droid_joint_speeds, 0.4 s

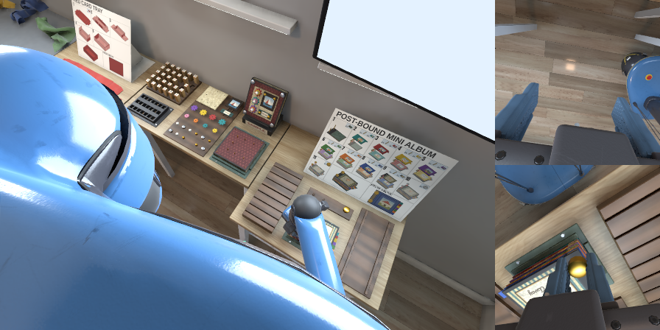R joints -41 -2 97 0 -95 -118, 338 10 96, 0 0 -100, 35 94 0, 24. L joints 70 27 76 0 -103 -70, 258 698 200, 0 0 -100, 0 -100 0, 94. Torso joints 831. Base. Camera 85 35 938, 40 25 -88, 54 -84 0

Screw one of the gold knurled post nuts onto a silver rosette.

[0.06, 0.02, -0.06, 0.02, 0.04, -0.06, 1.00, 0.00, 0.00, 0.00, 0.00, 0.00, 0.00, 0.00, 0.000, 0.000, 0.000, 0.000]
